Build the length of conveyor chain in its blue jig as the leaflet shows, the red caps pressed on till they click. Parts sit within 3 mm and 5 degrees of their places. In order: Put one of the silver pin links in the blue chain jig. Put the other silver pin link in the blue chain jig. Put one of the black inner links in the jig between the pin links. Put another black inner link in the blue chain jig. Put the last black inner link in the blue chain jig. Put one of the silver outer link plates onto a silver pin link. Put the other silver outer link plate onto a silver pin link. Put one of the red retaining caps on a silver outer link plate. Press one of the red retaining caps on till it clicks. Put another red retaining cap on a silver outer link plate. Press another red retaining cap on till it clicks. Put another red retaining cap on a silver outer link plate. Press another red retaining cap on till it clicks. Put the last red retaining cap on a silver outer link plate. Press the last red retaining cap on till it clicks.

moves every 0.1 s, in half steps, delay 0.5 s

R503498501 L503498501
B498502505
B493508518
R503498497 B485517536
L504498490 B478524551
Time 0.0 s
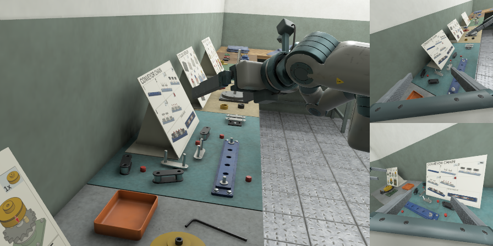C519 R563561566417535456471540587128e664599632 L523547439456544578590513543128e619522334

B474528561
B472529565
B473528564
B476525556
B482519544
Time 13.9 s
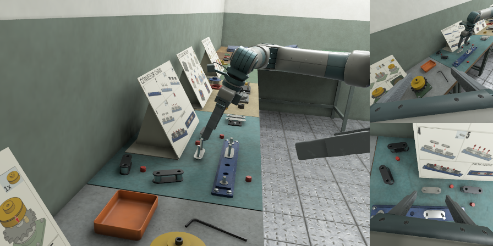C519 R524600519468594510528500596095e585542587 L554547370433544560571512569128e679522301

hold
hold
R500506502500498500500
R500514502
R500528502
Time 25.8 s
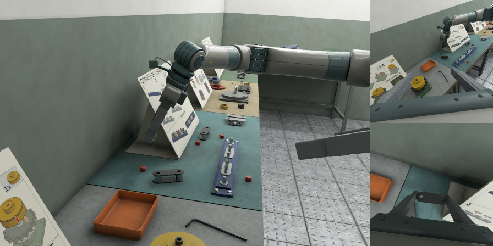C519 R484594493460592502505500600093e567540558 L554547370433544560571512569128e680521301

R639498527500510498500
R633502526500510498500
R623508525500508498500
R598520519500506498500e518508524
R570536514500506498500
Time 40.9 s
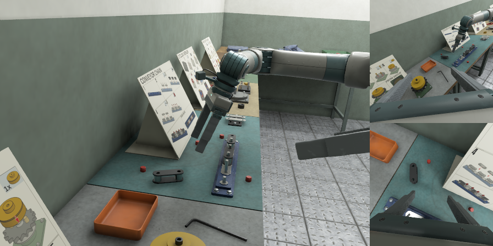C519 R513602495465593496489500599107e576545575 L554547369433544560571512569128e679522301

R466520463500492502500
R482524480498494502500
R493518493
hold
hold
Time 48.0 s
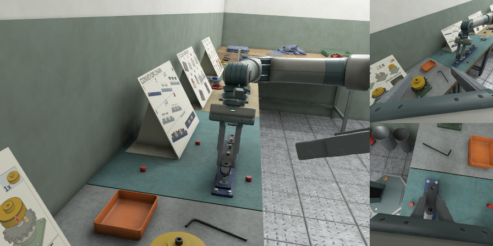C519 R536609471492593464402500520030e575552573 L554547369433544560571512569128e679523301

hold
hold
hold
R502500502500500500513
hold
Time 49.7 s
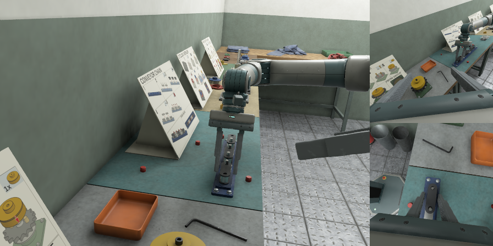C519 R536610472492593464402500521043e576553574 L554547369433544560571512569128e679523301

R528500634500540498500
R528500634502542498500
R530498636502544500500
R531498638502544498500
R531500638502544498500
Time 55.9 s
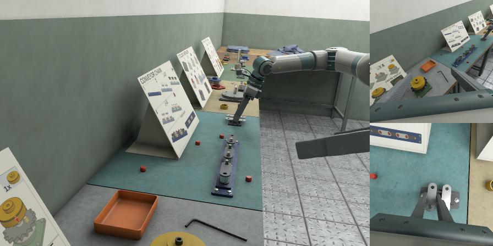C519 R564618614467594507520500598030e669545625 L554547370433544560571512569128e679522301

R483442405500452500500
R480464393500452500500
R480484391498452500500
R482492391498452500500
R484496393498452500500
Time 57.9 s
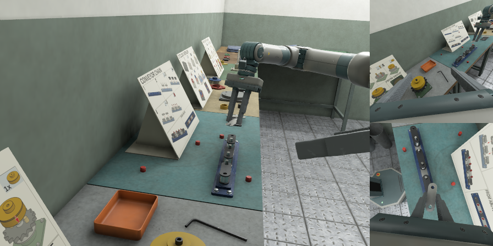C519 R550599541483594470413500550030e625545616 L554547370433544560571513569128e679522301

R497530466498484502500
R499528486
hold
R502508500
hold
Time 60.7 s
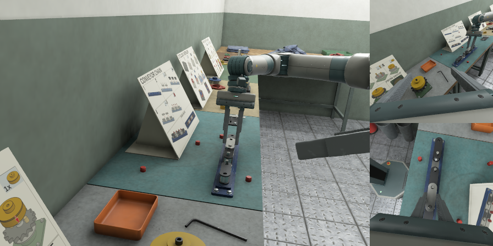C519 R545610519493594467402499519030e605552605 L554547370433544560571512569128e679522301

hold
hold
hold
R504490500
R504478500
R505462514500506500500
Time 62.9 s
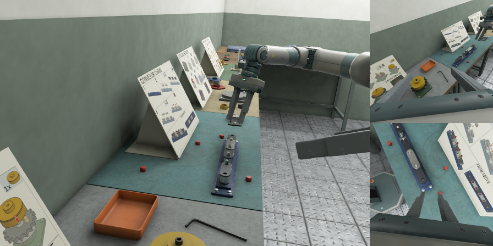C519 R554602562475594477432500574044e643545622 L554547370433544560571512569128e679522301

R524498610502548500500
R524498612500548500500
R525498616500548500500
R524498614500546500500
R524498612502542500500
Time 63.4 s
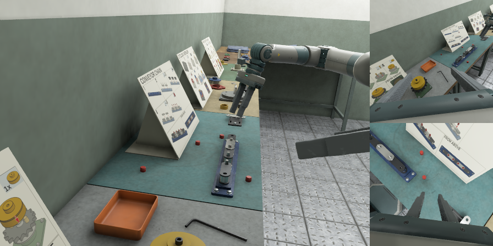C519 R559602587468594488466500594044e661544625 L554547370433544560571512569128e679522301

R521502598502536500500
R518512583502530500500
R513518557500524500500
R507524533500516500500
R503518514
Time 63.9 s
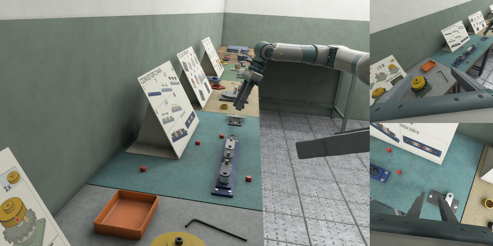C519 R564602611466594499500501600044e671542625 L554547370433544560571512569128e679522301

R502512504
hold
hold
hold
hold
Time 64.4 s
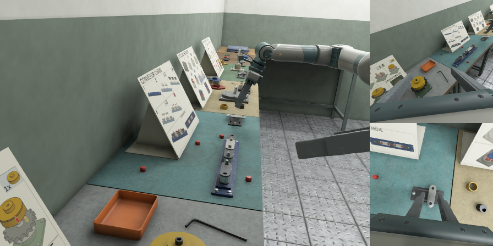C519 R566606626467594506519501598044e674542624 L554547370433544560571512569128e679522301

hold
R502496498
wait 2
R502506498
R502514496
R504530498
R502542498502502502500
R502546500
R502544498
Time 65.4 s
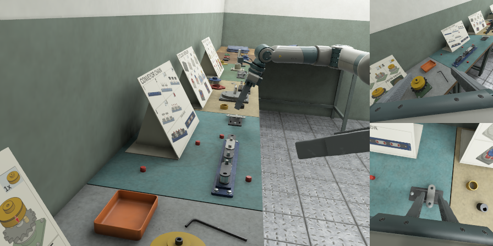C519 R566607626467594506519500598044e674542624 L554547370433544560571512569128e679522301

R502532498
R502522500
R502510500
hold
hold
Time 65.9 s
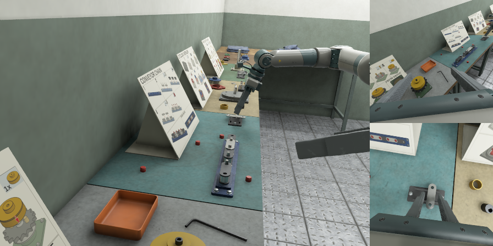C519 R566613625466594507520500598044e674543624 L554547370433544560571512569128e679522301

hold
R502498498500500500479
hold
hold
hold
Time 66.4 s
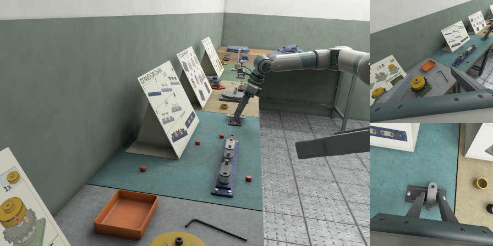C519 R566618625466594507520500598044e673544624 L554547370433544560571512569128e679522301

R502496500
R502484500500500500490
R502468498500498500500
R499442492500492500500
R498422480500484500500
R494412452500474500500
R487416423500468500500
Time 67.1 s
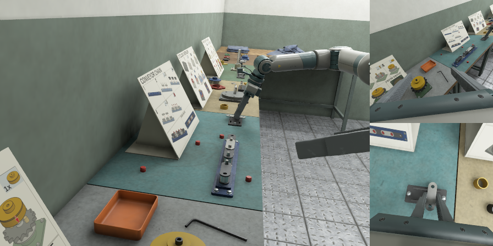C519 R566618625466594507520500598030e673544624 L554547370433544560571512569128e679522301

R480438393500464500500e468492501 Le500502500
R477464376500462500500
R476482366498458500500
R475492362498456500500
R477498361498456500500
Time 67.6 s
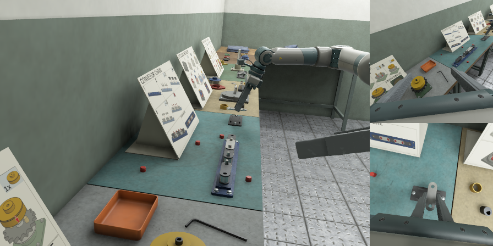C519 R566605621466594504510500600030e673542625 L554547370433544560571513569128e679522301

R477498361500456500500
R477498361500456500500
R476498364500456500500
R476498364498454500500e408504486
R476498364498454500500e400502479
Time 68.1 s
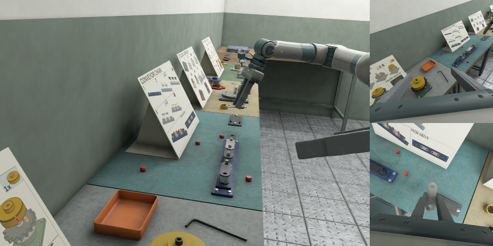C519 R560599595466594494481500598030e662542625 L554547370433544560571512569128e679522301

R476498364498454500500e397502475
R476496364498454500500
R478498365500454500500
R476498366500454500500
R478498365500456500500
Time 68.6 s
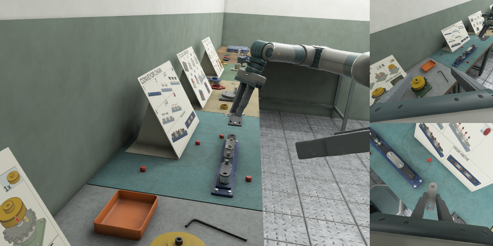C519 R555599568470594484453499588030e647544623 L554547370433544560571512569128e679523301

R476498366498458500500e388502444
R478498365498458502500
R476498368498460502500
R476496368498460502500
R478498371500464500500
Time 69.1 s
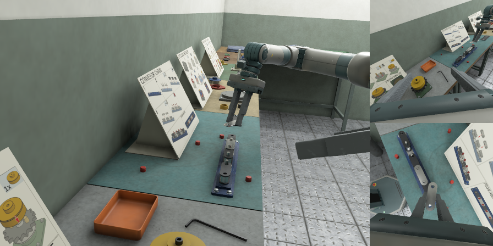C519 R549599540477594475426500568030e624545616 L554547370433544560571512569128e679523301

R479498379500466500500
R482502393500472500500
R486512417498478502500
R491524443498482502500
R495530470
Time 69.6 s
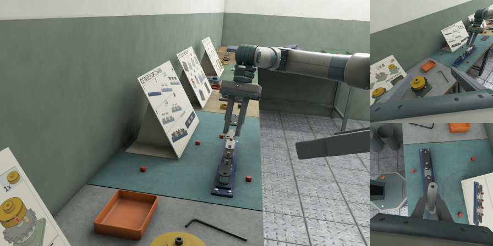C519 R543599508486594468408500539030e596546598 L554547370433544560571513569128e679523301

R499526488
R502518498
hold
hold
hold
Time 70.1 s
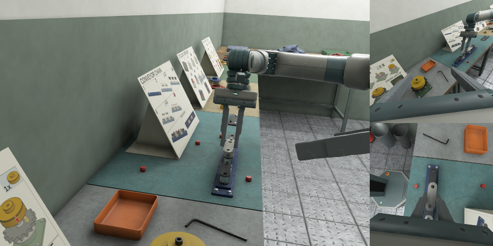C519 R540601489492594467403500523030e584548587 L554547369433544560571512569128e679523301

hold
hold
R502498504
hold
R502498504
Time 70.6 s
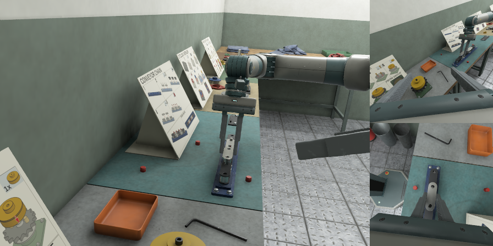C519 R539605488493594466402500520030e583551585 L554547369433544560571512569128e679523301

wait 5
R504502502
R504506502500498500500
R504510502
R502514502
R502518502
R502520502e502508500
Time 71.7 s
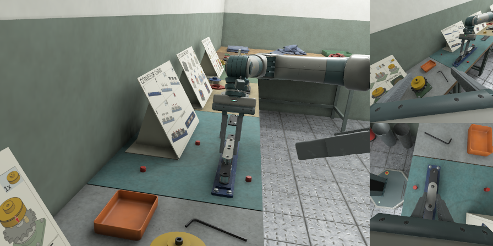C519 R539605488493594466402500520030e583551586 L554547369433544560571512569128e679523301

R502516502e502508500
R502512502e502502502
hold
hold
hold
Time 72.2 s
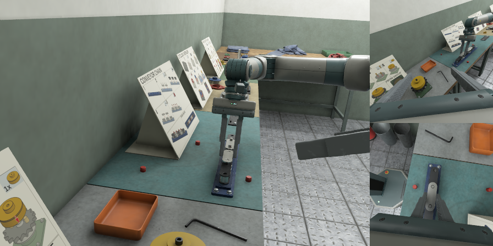C519 R539609488493594466402500520030e584553586 L554547369433544560571512569128e679523301

R502500502500500500513
hold
hold
R502498500
R502496500
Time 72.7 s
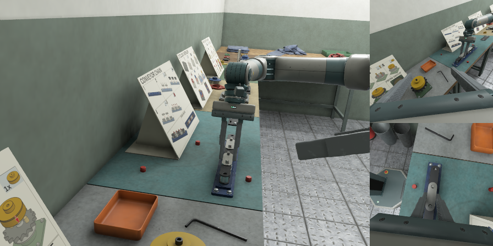C519 R539610488493594466402500520030e584553586 L554547369433544560571512569128e679523301

R502484500
R500472502498502500500
R490458501498512500500
R476452500498522500500
R452460498500532500500
R432474498500540500500
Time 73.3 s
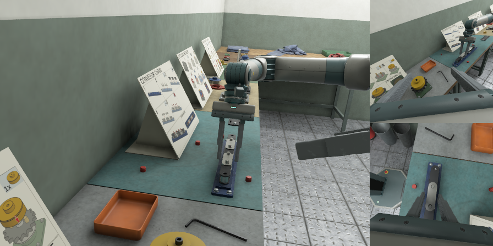C519 R539610488493594466402500520043e584553586 L554547369433544560571512569128e679523301

R421488497500544502500
R418496499498546502500
R421498497498546502500
R424498499498548502500
R426496499498546502500
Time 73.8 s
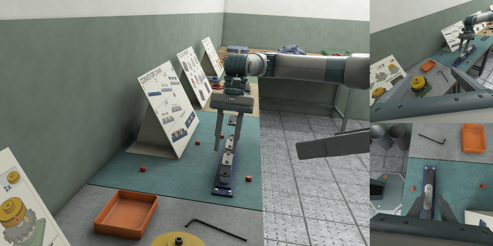C519 R534603488489594467405500532043e582548584 L554547370433544560571512569128e679523301

R426496499498546502500
R428498499498546502500
R428498499500548504500
R428498499500548504500
R428498499500546504500
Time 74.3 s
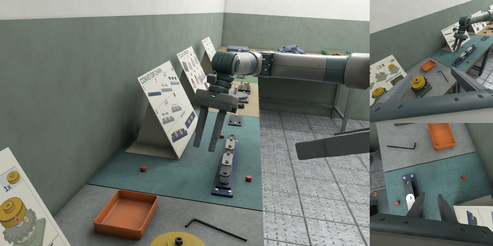C519 R517602487478593472422500562043e577548577 L554547370433544560571512569128e679523301

R426498499500546502500
R426498499500546502500
R423498497500546502500e472490434
R424498499498546504500e472490432
R426498499500542504500e473492428
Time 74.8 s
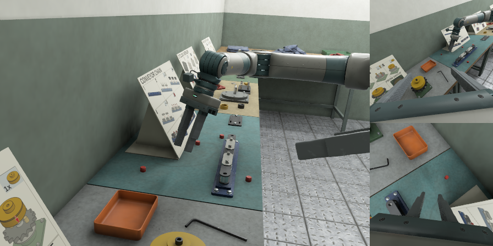C519 R501602487469593481447500585043e571547567 L554547369433544560571512569128e679523301

R430500498500538504500e475492428
R442508499500532502500e480502434
R456516500500526502500e485508445
R476520500500518502500e493512467
R490520501500510502500
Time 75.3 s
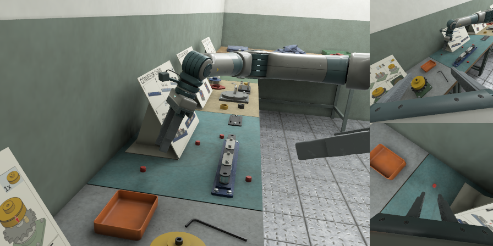C519 R486602486464593491475500597043e566545556 L554547369433544560571512569128e680522301

hold
hold
R502500500
hold
hold
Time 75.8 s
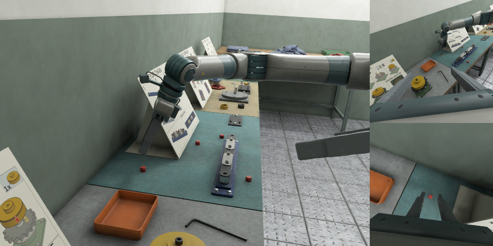C519 R474605485462593499498500600043e562545544 L554547369433544560571512569128e680522301

hold
R504506502500500500492
R504516500
R504536500
R504552500
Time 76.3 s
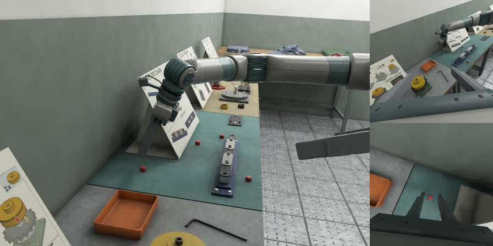C519 R473607485462592500500500600043e562546543 L554547369433544560571512569128e680522301

R502558500
R502552502
R502540502
R502526502
hold
hold
